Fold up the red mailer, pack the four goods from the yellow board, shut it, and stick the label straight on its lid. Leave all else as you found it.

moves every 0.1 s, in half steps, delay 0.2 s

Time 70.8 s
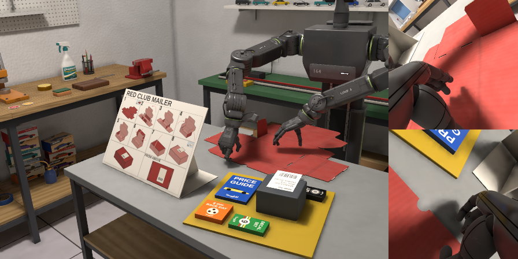C521 R534654588520594526443533425025t513513591i513566592m505536562r492534556l482532550e549580666 L590650611491600502597509478081t514510603i518411604m503421607r490410602l476412586e676572579

R501504502 L543520537504510515500
L522530521m500499500
L508532509
L503530503
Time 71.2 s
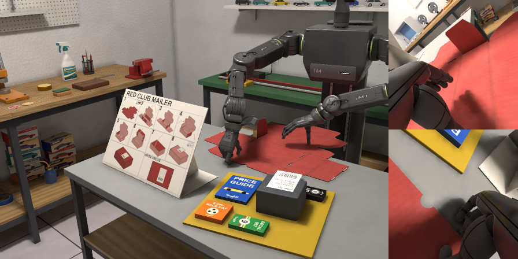C521 R534657588521594527443535425025t513513591i513566592m505536562r492534556l482532550e551583665 L600651619479598506593522471081t513511603i518411604m504411605r490410602l476412586e691583577

L503520503
hold
hold
hold
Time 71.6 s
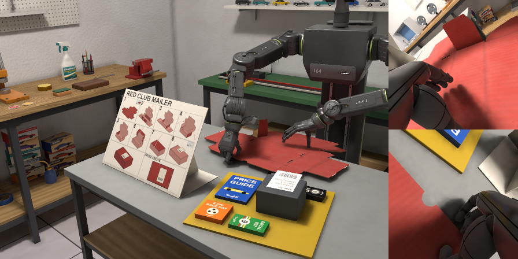C521 R534656588521594527443534425025t513513591i513566592m505536562r492534556l482532550e551583665 L600655620479598506593522471081t512511603i518411604m504410605r490410602l476412586e692588578

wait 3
R503498503 Lt502500500
hold
Rt500500499
hold
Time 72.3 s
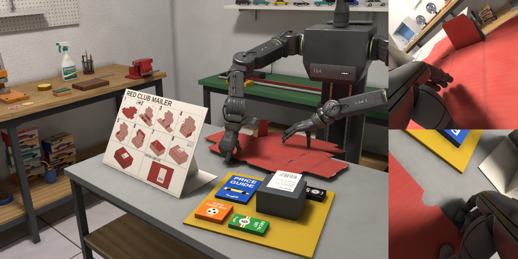C521 R534657588521594527443534425025t513513591i513566592m505536562r492534556l482532550e551583665 L600655620479598506593522471081t512511603i518411604m504410605r490410602l476412586e692588578

hold
Lt502500500
hold
R505498506 L501506502t503499500
R510500512e492490506
R515500519 L501508502
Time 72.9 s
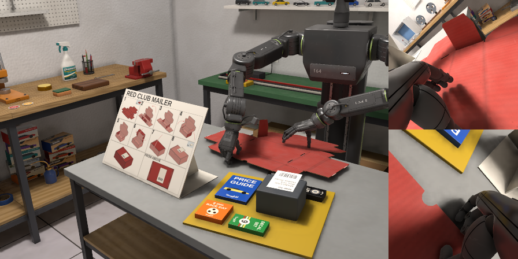C521 R534656588521594527443534425025t513513590i513566592m505536562r492534556l482532550e551583665 L600655620479598506593522471081t512511603i518411604m504410605r490410602l476412586e691588578

R518500522t501500501 Lt503498501
R521500522 Lt503497501
R521500522 Lt504497501
R518500519t499500500 Lt504496501
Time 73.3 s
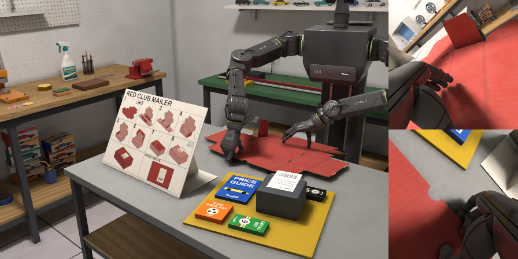C521 R536656591521594527443534425025t514513590i513566592m505536562r492534556l482532550e549581667 L600655620479598506593521471081t512511603i518411604m504410605r490410602l476412586e691588578

R511500514 Lt504495501
L500496500503498503500
R503500503500500500500 L499482498t500496500
L496466495503502503500
